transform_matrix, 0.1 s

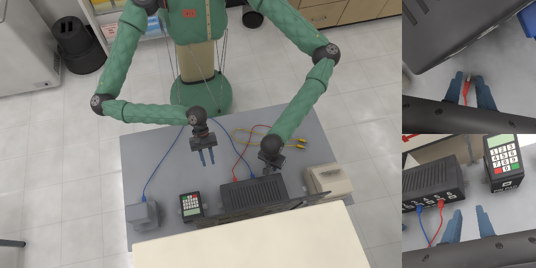R 886 -101 990, 72 7 -69, 3 -100 -7, 27. L 931 184 878, 14 15 -98, -70 -68 -20, 25. Base. Camera 1260 -152 2096, -42 4 -91, 19 98 -5
right matrix: 0.693 0.027 0.720 0.886 -0.029 -0.997 0.065 -0.101 0.720 -0.066 -0.691 0.990; gripper: 0.027
left matrix: 0.695 -0.705 0.144 0.931 -0.719 -0.679 0.146 0.184 -0.005 -0.205 -0.979 0.878; gripper: 0.025
base: 0.000 0.000 0.000

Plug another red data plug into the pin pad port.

right matrix: 0.693 0.027 0.720 0.886 -0.029 -0.997 0.066 -0.101 0.720 -0.067 -0.691 0.990
left matrix: 0.695 -0.703 0.150 0.931 -0.719 -0.678 0.150 0.185 -0.003 -0.212 -0.977 0.878; gripper: 0.000
